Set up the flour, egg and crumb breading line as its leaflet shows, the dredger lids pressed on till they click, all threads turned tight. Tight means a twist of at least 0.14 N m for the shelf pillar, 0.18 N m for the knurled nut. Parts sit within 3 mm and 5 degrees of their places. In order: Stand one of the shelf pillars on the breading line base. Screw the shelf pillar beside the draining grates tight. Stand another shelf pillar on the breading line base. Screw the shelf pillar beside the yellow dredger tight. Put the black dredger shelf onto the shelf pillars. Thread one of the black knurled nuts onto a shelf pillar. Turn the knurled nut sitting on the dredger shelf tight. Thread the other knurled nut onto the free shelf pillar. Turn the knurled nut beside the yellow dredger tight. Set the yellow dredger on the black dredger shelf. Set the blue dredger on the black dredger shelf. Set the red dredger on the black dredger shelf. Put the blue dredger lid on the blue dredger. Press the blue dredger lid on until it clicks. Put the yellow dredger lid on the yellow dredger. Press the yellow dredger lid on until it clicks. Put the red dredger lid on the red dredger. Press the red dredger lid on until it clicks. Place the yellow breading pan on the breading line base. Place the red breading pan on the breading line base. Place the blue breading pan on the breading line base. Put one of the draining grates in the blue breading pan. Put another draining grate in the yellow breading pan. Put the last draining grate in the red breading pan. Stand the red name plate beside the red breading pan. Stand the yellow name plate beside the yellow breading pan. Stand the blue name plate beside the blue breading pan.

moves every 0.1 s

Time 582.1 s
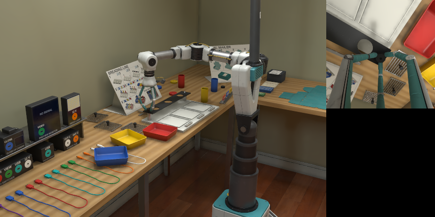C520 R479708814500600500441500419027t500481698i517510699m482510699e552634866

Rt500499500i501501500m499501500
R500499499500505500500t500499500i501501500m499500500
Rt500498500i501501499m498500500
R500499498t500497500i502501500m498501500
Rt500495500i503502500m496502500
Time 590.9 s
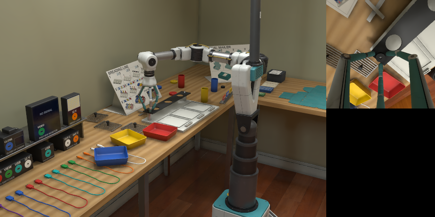C520 R479708814500600500597500476040t500473699i523513699m477514700e552636866

R501499499501424500500
R501499498501425500500
R500499498500425500500
R500499498500425500500
R500499499500425500500
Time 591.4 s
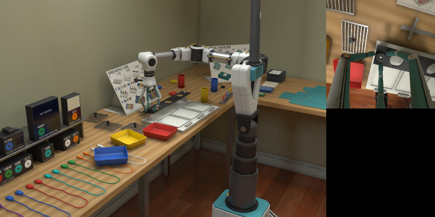C520 R479708814500600500566500575040t500473699i523513699m477514700e551637866

R501499499500425500500
R501499499500424500500
R500499499500424500500
R500499499500424500500
R500499499500425500500
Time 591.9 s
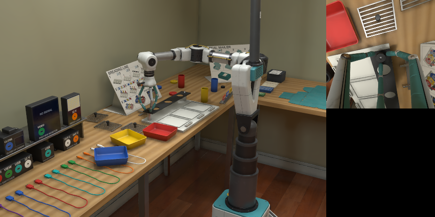C520 R479708814500600500464500593040t500473699i523513699m477514700e551637866

R501499499500425500500
R501499499500425500500
R501499498500425500500t500501501i499499501m503498500
R501499498500425500500t500504501i497498501m505497500
R500499498500428500500i496498500
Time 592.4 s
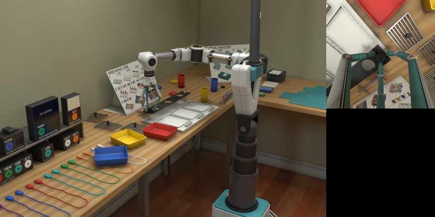C520 R479708814500600500403500522037t500475700i522513700m480512700e552638866

R500499499500448500500t500506500i495497500m504497500
Rt500504498i495497498m505497498
Rt500511496i486492495m515491495
Rt500507498i491494497m511495497
Rt500509498i488492496m513494496
Rt500512497i485490495m517492494
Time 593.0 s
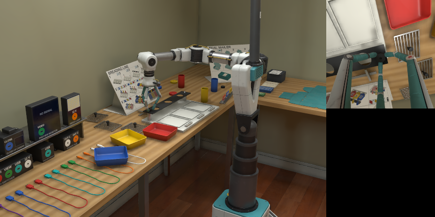C520 R479708814500600500403500477027t500480699i517510699m483509699e552638866

R501499498500513500500
R501499498500536500500t500511497
R501499498500557500500t500510497i486491495m515492495
R501499498500570500500m514492495
R501499498500574500500
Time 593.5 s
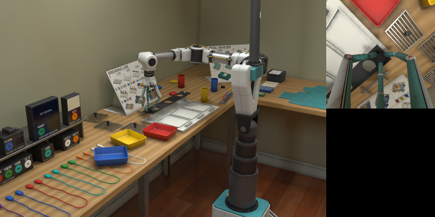C520 R479708814500600500408500539026t500481699i517510699m484510699e552638866

R501499498500575500500
R501499498500575500500
R501499498500575500500
R501499498500576500500
R501499498500576500500
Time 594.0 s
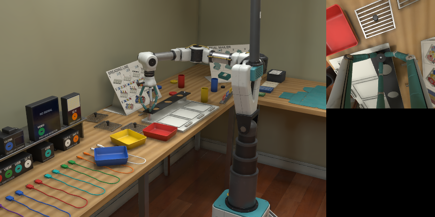C520 R479708814500600500492500600026t500481699i518510699m484510699e552637866

R501499498500576500500e499497499
R501499499500575500500
R501499499500575500500t500507498i486494496m510492496
R501499499500575500500i487495496m508493497
R501499499500576500500
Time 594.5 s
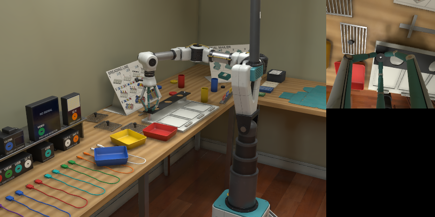C520 R479708814500600500578500563026t500480699i518509699m484509699e552636866

R500499498500576500500i486494496m510493497
R500499498500576500500t500510498m511493496
R500499498500575500500t500510497i485493495m512492495
R501499498500575500500m513492495
R501499499500575500500m512492495
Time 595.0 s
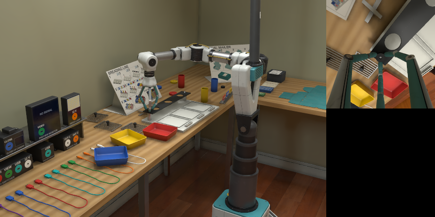C520 R479709813500600500587501450026t500480699i517509699m484509699e552636866

R501499499500576500500
R501499499500576500500
R501499499500576500500t500512497i485492495m515492495
R501499499500575500500i484491494m516492494
R501499499499575500500t500514496i483490493m519491493
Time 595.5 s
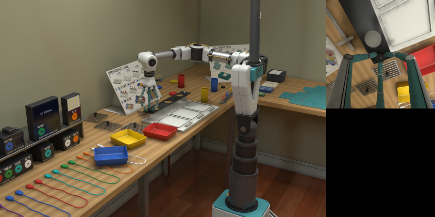C520 R479709814500600500507500400026t500480699i516510699m483509699e552635866

R501499499499575500500i482489493m519490493
R501498499500563500500t500507498i491495497m510495497
R501498498500540500500t500499500i500500501m500499500
Ri501500500m499500500
Rt500498500i501500500m498500500
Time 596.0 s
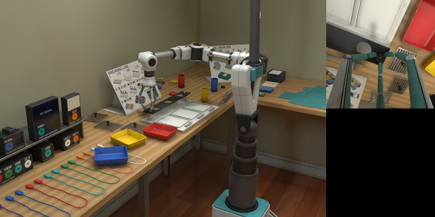C520 R479708814500600500435500424030t500479699i518511699m481510700e552634866

Rt500498500i502501500m499500500
Rt500497500i502501500m498501500
Rt500497500i503502500m497502500
hold
Ri503501500m498502500
Rt500499501i502501500
R500499499500487500500
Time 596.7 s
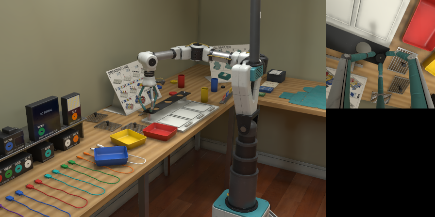C520 R479708814500600500434500424038t500475699i522513699m477512700e552634866

R501499499500465500500t500499500
R501499499500444500500
R501499499501432500500
R500499498501427500500
R500499498501426500500
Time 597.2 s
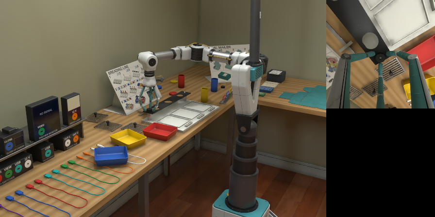C520 R479708814500600500501500400040t500473699i523513699m477513700e552635866

R500500498500426500500
R501500499500427500500
R501500499500427500500
R501499499501426500500
R501499499501426500500
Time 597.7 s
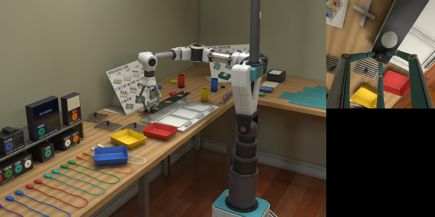C520 R479709814500600500582500443040t500473699i523513699m477513700e552636866

R500499498500426500500
R500499498500426500500
R500499499500426500500
R500498499500426500500
R501499499500427500500
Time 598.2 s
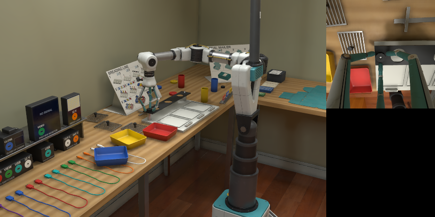C520 R479709814500600500589500545040t500473699i523513699m477513700e551637866

R501499499500427500500
R501499498500427501500
R500499499500426501500
R500499499500426500500
R500499499501426500500
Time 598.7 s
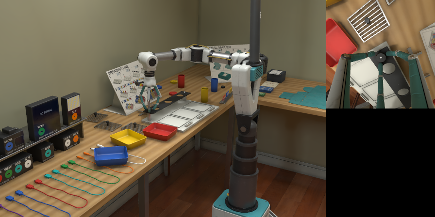C520 R479708814499600500504500600040t500473699i523513699m477513700e552637867

R500499498501426500500
R501499498500426500500
R501499498500427500500
R501499499500427500500t500504500i496498500m505497500
R500499499501427500500
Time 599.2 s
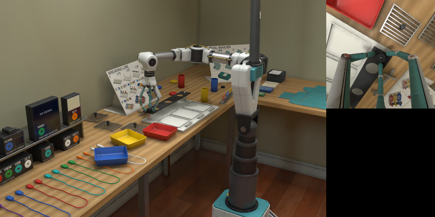C520 R479708814500600500410500543038t500474699i522513699m478512700e552638866

R501499499501439500500t500504500i496498500m505497500
R500499499501461500500t500504500i496497500m504498500
Rt500504500m501500499
R500499498t500502500i496498499m506498498
Rt500508497i487492495m515493495
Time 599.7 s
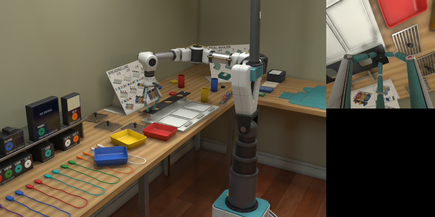C520 R479708814499600500401499489029t500479699i518511700m481509700e552638866

Rt500515495i480488492m523488492
R501499498500504500500
R501499498500525500500
R501499498499548500500i482489493m521488492
R501499498499567500500
